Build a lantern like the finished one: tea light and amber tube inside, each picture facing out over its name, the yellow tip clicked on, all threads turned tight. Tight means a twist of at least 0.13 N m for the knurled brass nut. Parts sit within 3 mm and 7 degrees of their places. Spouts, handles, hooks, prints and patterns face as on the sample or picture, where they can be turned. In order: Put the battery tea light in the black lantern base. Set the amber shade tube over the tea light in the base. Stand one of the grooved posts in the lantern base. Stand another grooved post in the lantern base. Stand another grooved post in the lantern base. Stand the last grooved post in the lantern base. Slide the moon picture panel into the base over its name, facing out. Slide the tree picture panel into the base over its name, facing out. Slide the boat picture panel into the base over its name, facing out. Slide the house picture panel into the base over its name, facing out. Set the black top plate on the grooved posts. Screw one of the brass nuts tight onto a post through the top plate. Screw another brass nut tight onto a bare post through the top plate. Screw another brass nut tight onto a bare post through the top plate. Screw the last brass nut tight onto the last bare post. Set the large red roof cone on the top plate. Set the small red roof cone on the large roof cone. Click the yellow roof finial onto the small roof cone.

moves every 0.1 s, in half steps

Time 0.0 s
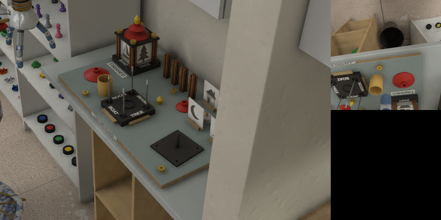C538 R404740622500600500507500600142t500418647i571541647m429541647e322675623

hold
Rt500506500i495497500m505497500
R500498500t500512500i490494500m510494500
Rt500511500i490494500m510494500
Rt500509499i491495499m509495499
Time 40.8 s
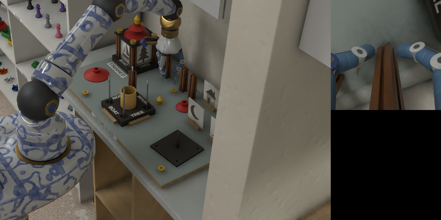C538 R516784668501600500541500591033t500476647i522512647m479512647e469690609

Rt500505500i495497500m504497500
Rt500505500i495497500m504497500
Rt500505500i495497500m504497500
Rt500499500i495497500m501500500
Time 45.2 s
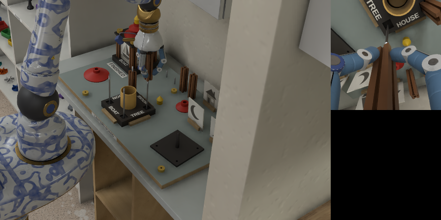C538 R499750614503600495540503592017t500482646i513507646m484508646e443652568

R498506499
hold
R500500500
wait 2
R500514500
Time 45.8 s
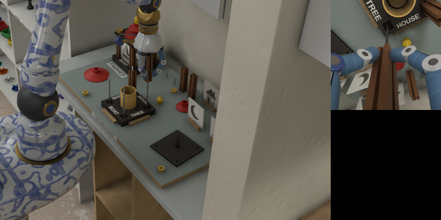C538 R499751614503600495540503592017t500482646i513507646m484508646e443652569

R500532500t499513494i493494496m513488492
R500558500
R500580500
R500590500t499514493i492494496m514488491
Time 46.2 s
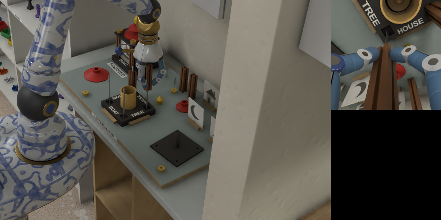C538 R499762614503600495540503592017t500482646i513507646m484508646e447654573

R500586500t499516492i490493494m516486489
R500568500501500498500t499517491i488491493m517485488
R500548500t499518491i487491492m518485487
R498530499t499518491
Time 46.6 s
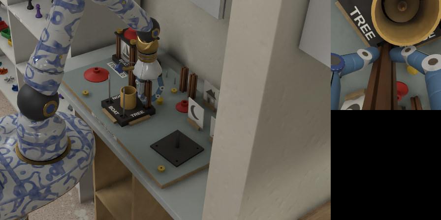C538 R499777614503600495540503592017t500482646i513507646m484508646e453658579

R500518500t499517491
R500510500
Rt499512494i494495497m513488491
Rt499513494
